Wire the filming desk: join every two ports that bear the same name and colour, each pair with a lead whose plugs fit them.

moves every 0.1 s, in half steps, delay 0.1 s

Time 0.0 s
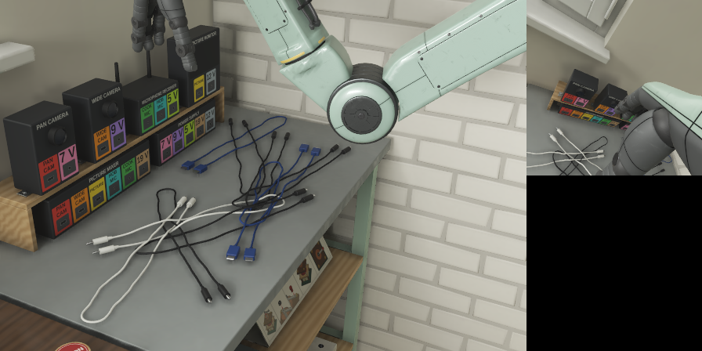C527 R465577505500600500434500575115t519487648i527625649m505626650r484626645e542586475

hold
Rm500498500
Ri497500500m500477498r500488501
Ri495500500m501448482r500451492
Ri493500499m502435455r502429465
Rm502451449r503438437
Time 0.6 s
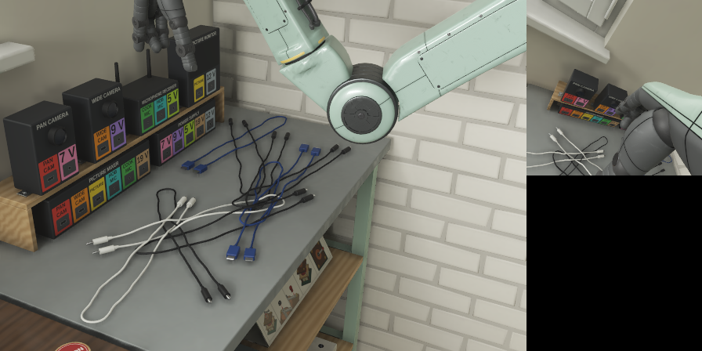C527 R465577505500600500434500575100t519487648i524625649m506588641r483595644e542586475

Rm502478462r503470443
Rm501495484
Rm501498492r500500491
Rm500500495r500500498
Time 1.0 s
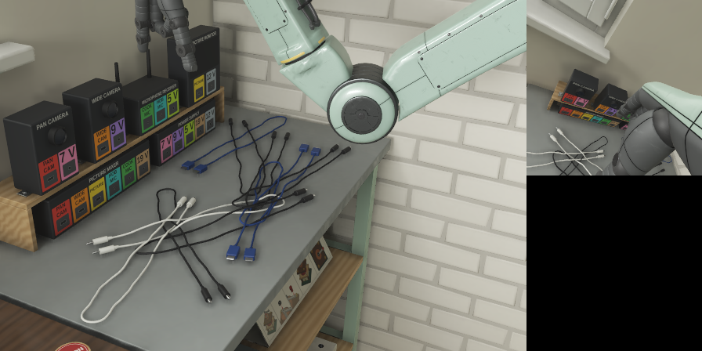C527 R465577505500600500434500575081t520487647i520621650m508553595r486549581e542586475

R507512505
R518530511m500500498
R532550522
R546566529
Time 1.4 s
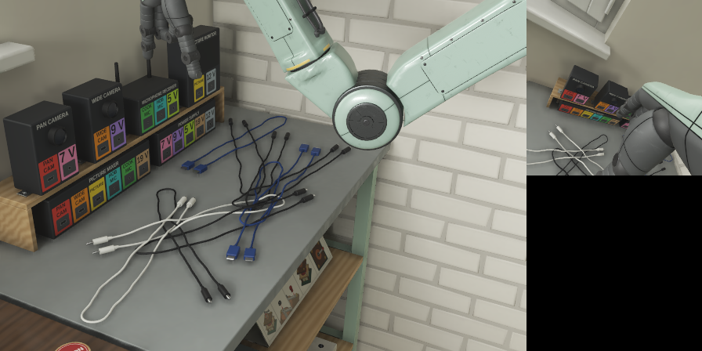C527 R467582507500600500434500575081t520487647i520621650m508553590r486548580e544589475

R557580530
R566586531
R574586529
R580584523
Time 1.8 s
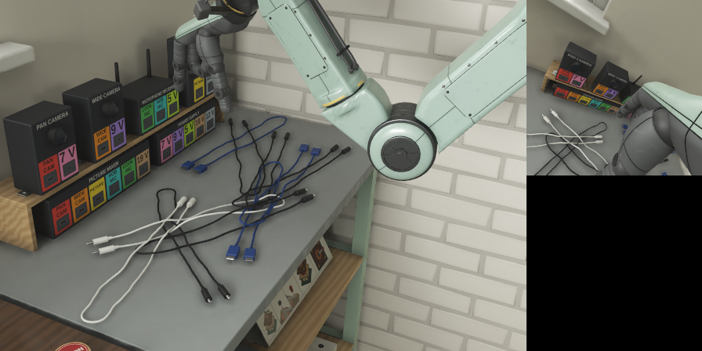C527 R480600514500600500434500575080t520487647i520621650m508552590r486549580e559602477

R578574518
R570560511
R556546507
R538532504
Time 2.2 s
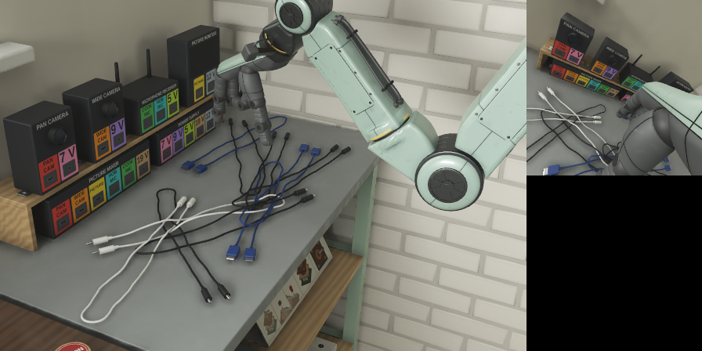C527 R497615517499600500434500575080t520487647i520621650m508552590r486549580e579614475

R521518503
hold
hold
hold
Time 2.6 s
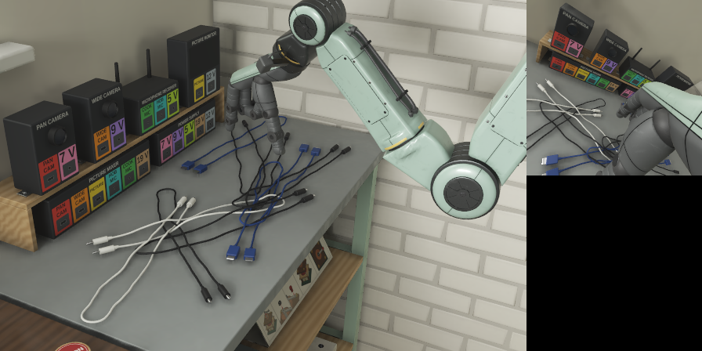C527 R501618518500600500434500575080t520487647i520621650m508552590r486548580e585617473

B504500499
B513500496
B526500492
R497504505 B537500488
